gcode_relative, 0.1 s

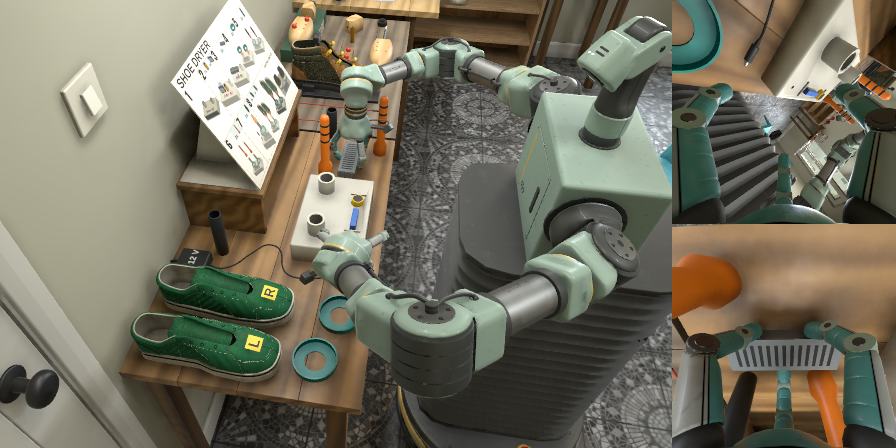R 487 -351 19, 0 0 -100, 54 84 0, 59, tips 0 -37 146, 31 16 145, -35 20 147. L 434 85 128, -2 -70 -71, 90 -32 29, 124, tips 0 70 147, 61 -35 147, -61 -35 147. Base. Camera 369 772 951, 10 -67 -73, -99 -15 1

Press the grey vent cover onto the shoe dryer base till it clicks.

T1 G91 G1 X0.0 Y-0.1 Z8.7 A0.0 B0.0 C0.0 S0.0
T1 M100 (index) 1.2 1.8 2.0
T1 M100 (middle) 0.0 -0.6 -1.2
T2 G91 G1 X0.0 Y0.0 Z0.0 A0.0 B0.0 C0.0 S124.9
